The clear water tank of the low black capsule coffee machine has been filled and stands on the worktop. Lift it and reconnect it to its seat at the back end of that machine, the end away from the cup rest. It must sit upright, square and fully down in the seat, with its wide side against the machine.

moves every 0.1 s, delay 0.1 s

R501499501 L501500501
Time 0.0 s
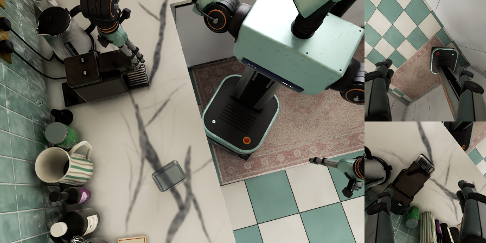C576 R452707359500600500586500449126t500425646i512574647m488574647e469678431 L624731264500600500414500551126t500575645i512426647m488426647e697658294

R501498501 L501498501
R502494501e500495500 L502494501e500496499
R502489501e499491499 L502489500e502493498
R501484500e499485499 L501485500e500485498
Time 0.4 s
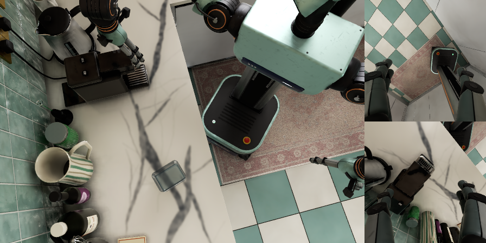C576 R452704359500600500586500449126t500425646i512574647m488574647e469676431 L624728264500600500414500551126t500575645i512426647m488426647e697655294

R501480500e501479500 L501481501e499479500
R501475501e504469501 L501475501e498473503
R502473501e507463502 L501473501e497471505
R502475501e504470501 L502476501e498475502
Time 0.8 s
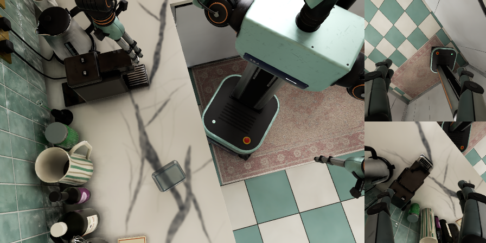C576 R452694359500600500586500449126t500425646i512574647m488574647e471663431 L624718264500600500414500551126t500575645i512426647m488426647e696645295

R501476501e502475500 L502477500e499477501
R501477501e501477500 L501478500e499477501
R501480500e500480500 L501480500e500480499
R501479501e499480500 L501480501e500480499
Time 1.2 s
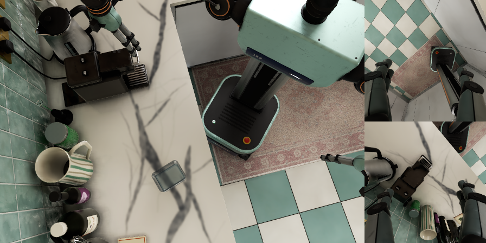C576 R452685359500600500586500449126t500425646i512574647m488574647e471653431 L624709264500600500414500551126t500575645i512426647m488426647e696635296

R502478501e501478500 L501479501e499478500
R502478501e500479500 L502479501e500479500
R501479501e500480500 L502479501e500480500
R501480501e499481500 L501480500e500480499
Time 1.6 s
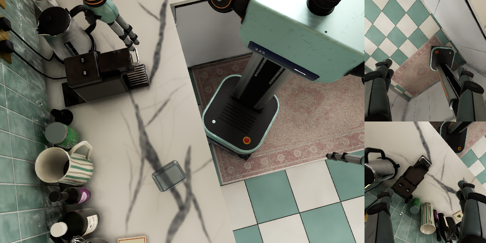C576 R452676359500600500586500449126t500425646i512574647m488574647e471644431 L624700264500600500414500551126t500575645i512426647m488426647e696626296

R501480501e500479500 L501480500e499479500
R502480500e500480500 L501481501e500480499
R502478501e500478500 L502479501e500478500
R502478501e500480500 L502479501e500479499
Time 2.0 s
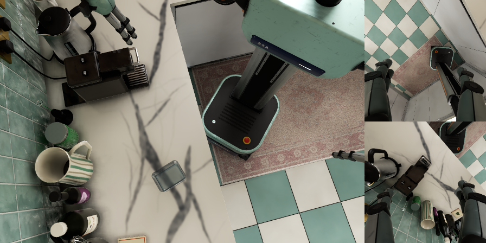C576 R452667359500600500586500449126t500425646i512574647m488574647e471636431 L624691264500600500414500551126t500575645i512426647m488426647e696617295

R501478501e501477500 L502478500e499478500
R501479501e500478500 L501479500e499478500
R501480501e499480500 L501480501e500479499
R502480501e499482500 L501480501e500481499
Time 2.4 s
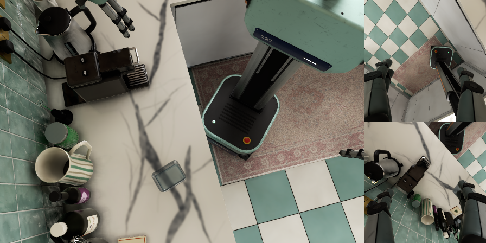C576 R452658359500600500586500449126t500425646i512574647m488574647e471627431 L624682264500600500414500551126t500575645i512426647m488426647e696608295

R502481501e497485499 L502481501e501482498
R502485501e493495498 L502486501e502487494
R502491501e495498498 L502492501e501493495
hold
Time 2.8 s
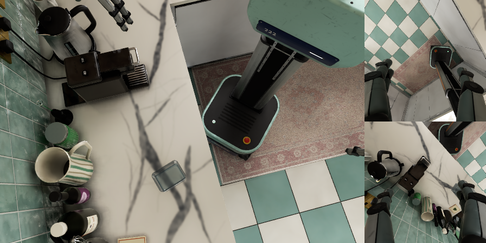C576 R452652359500600500586500449126t500425646i512574647m488574647e469624430 L624676264500600500414500551126t500575645i512426647m488426647e697603294

R501499501
hold
hold
hold
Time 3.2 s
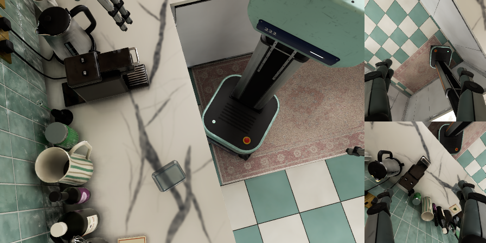C576 R452652359500600500586500449126t500425646i512574647m488574647e469623431 L624676264500600500414500551126t500575645i512426647m488426647e697603294

R499517483494504492500
R497536465488507483500
R495543459486508480500
R495539462487508482500
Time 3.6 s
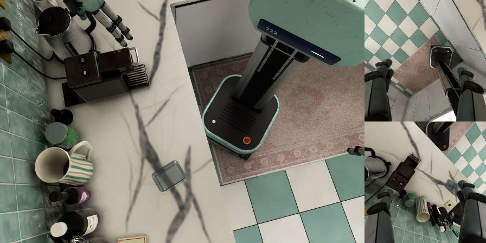C576 R451664347519597486579476444126t500425646i512574647m488574647e464633426 L624676264500600500414500551126t500575645i512426647m488426647e697603294

R497535463488508483500
R500534464488509483500
R501534463487511483500
R502537462485512482500 L503500500
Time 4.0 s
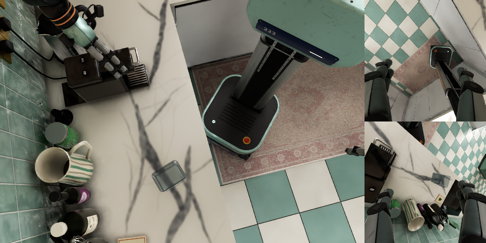C576 R450680331541585466561447441126t500425646i512574647m488574647e463624421 L624676265500600500414500551126t500575645i512426647m488426647e697603294

R502538463484513483500
R502537468484515483500
R503534474485515484500 L501499501
R506530479486516486500
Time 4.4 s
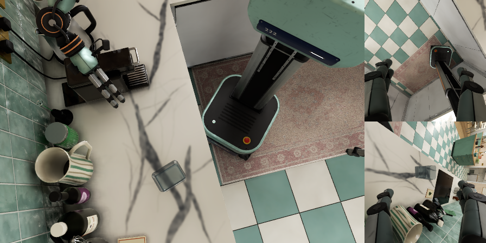C576 R451696316550562440532422446126t500425646i512574647m488574647e460625412 L624676264500600500414500551126t500575645i512426647m488426647e696602294

R509525484487516488500
R511521487488515490500
R511520489490515490500 L502500501
R511517492492515491500
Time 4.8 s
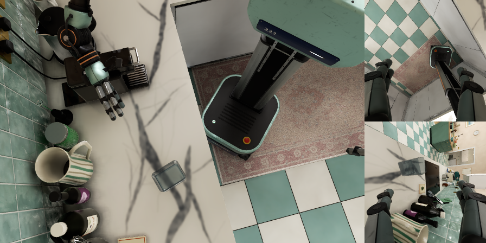C576 R454706309543542420506410456126t500425646i512574647m488574647e458630410 L624676264500600500414500551126t500575645i512426647m488426647e697603294

R511515494492515492500
R512514495493516492500
R513511496495517492500
R515509497496517492500 L503500501
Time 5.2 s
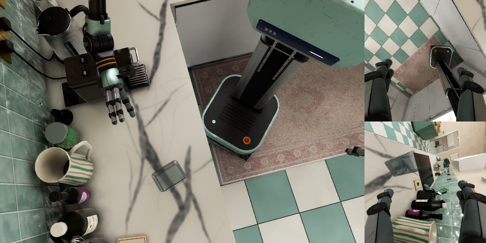C576 R458712306528529408485407466126t500425646i512574647m488574647e457635410 L624676264500600500414500551126t500575645i512426647m488426647e696602294

R515508497498518492500
R516507497500518491500
R516506496502519491500
R516504495505518490500
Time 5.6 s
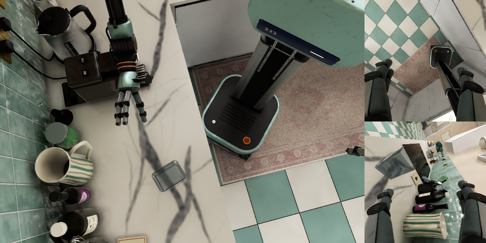C576 R464715304506526404465410473126t500425646i512574647m488574647e456635406 L624676264500600500414500551126t500575645i512426647m488426647e697602294

R517504494508518489500
R517504493510516489500
R516504490511514488500
R514504487512511488500
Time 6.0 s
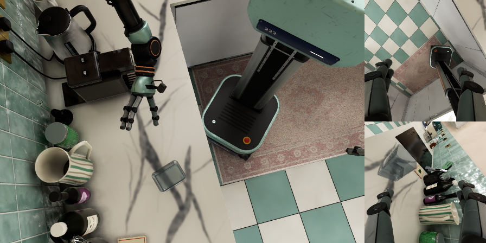C576 R471718301490540409444422472126t500425646i512574647m488574647e456626388 L624676264500600500414500551126t500575645i512426647m488426647e696602294

R513504484513508488500
R513504480513506488500
R510503483510504490500
R505501492505501494500
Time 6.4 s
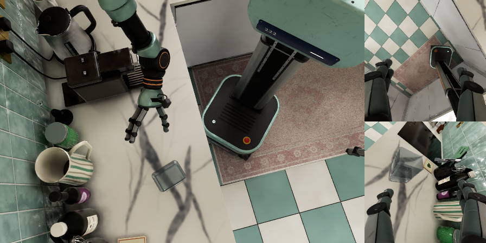C576 R476721293490557419429438465126t500425646i512574647m488574647e466612362 L624676264500600500414500551126t500575645i512426647m488426647e696602294

hold
R499499503500500500500
hold
hold
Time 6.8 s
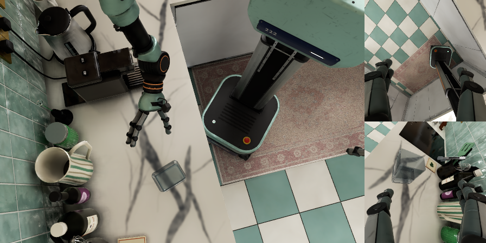C576 R476721293491558419428440465126t500425646i512574647m488574647e466611361 L624676265500600500414500551126t500575645i512426647m488426647e697603294

hold
R502499500
hold
hold
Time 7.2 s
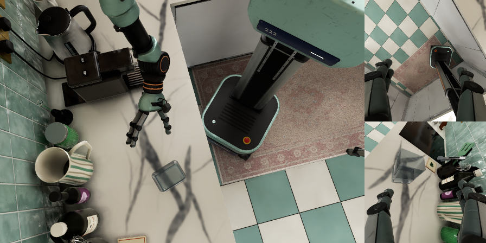C576 R476721293491559419428440465126t500425646i512574647m488574647e466611361 L624676264500600500414500551126t500575645i512426647m488426647e697603294

R500497502500500499500
R499496502500500498500
R499496503500499497500
R499495503499499496500
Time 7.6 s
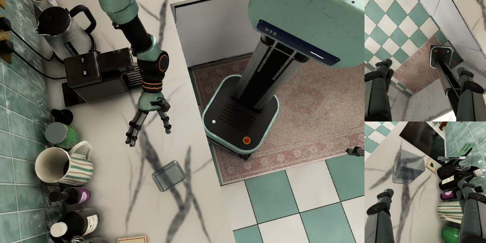C576 R476720293493559419427442464126t500425646i512574647m488574647e465611365 L624676264500600500414500551126t500575645i512426647m488426647e697603294

R498493503499499496500
R498492504499499495500
R499492505499499495500
R499491506499498495500
